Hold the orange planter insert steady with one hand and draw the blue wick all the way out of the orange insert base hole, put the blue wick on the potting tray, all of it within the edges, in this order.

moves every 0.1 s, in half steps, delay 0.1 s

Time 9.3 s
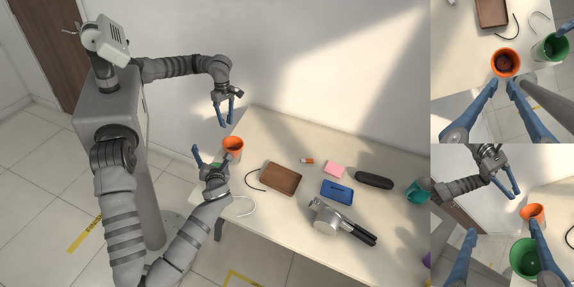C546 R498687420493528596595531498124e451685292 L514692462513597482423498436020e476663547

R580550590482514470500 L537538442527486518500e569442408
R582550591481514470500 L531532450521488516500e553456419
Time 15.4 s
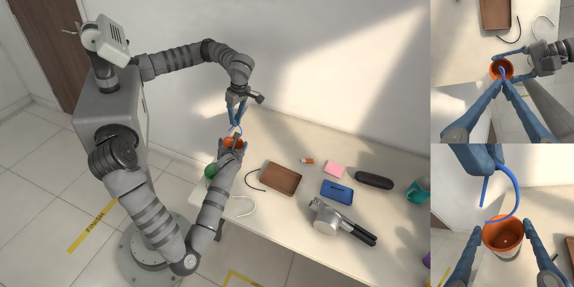C546 R521708452514544589599501484098e477702322 L521678450500600500430500429002e492634525

hold
hold
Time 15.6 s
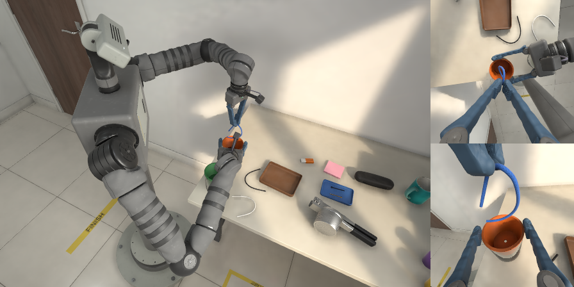C546 R521708452514544589599501484098e477702322 L521678450500600500430500429002e492634525

hold
hold
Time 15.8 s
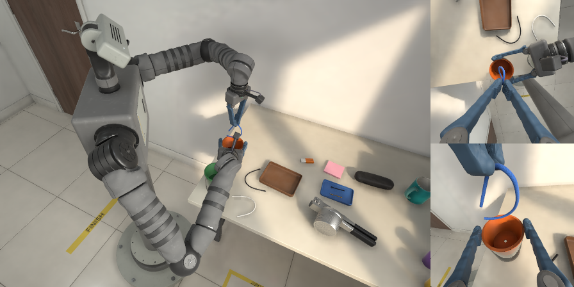C546 R521708452514544589599501484098e477702322 L521678450500600500430500429002e492634525

hold
hold
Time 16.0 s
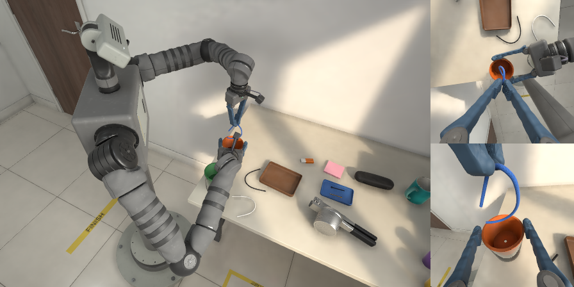C546 R521708452514544589599501484098e477702322 L521678450500600500430500429002e492634525

hold
hold
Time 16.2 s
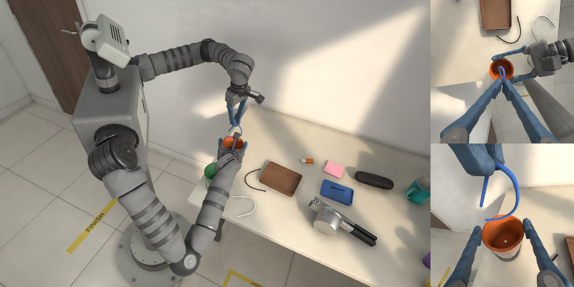C546 R521708452514544589599501484098e477702322 L521678450500600500430500429002e492634525

hold
hold
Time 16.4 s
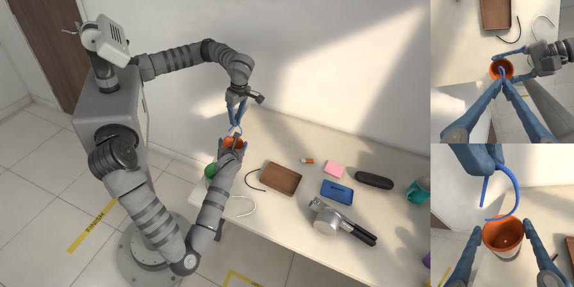C546 R521708452514544589599501484098e477702322 L521678450500600500430500429002e492634525

hold
hold
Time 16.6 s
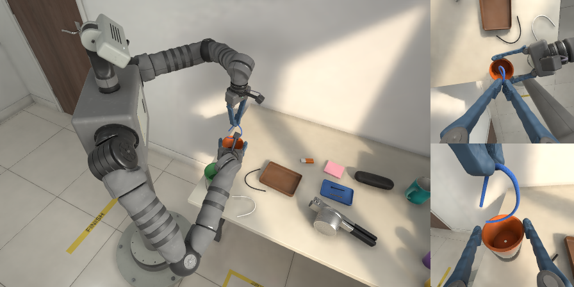C546 R521708452514544589599501484098e477702322 L521678450500600500430500429002e492634525

hold
hold
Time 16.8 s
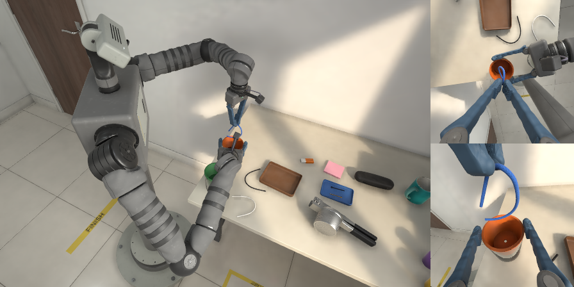C546 R521708452514544589599501484098e477702322 L521678450500600500430500429002e492634525

R500500500500500500526 L520500489500506496500
L545500478498514490500
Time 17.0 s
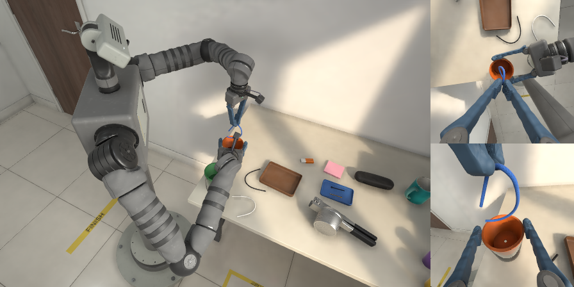C546 R521708452514544589599501484098e477702322 L521678450500600500430500429002e492634525

L573502462498524484500
L593504453496530479500
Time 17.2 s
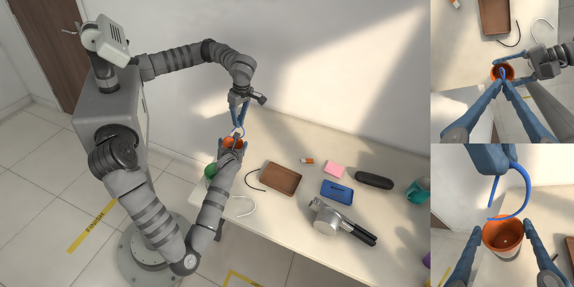C546 R521708452514544589599501484107e477702322 L525678448503600500426502432002e492634523

L605510446496532474500e517512451
L608516443495534472500
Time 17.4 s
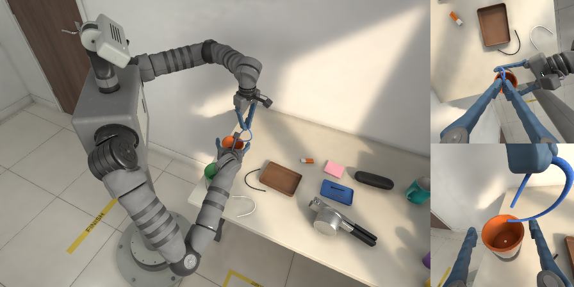C546 R521708452514544589599501484124e477702322 L534678443509600498420506440002e494633519

L608524443495536472500
R499498497 L608528445495536472500
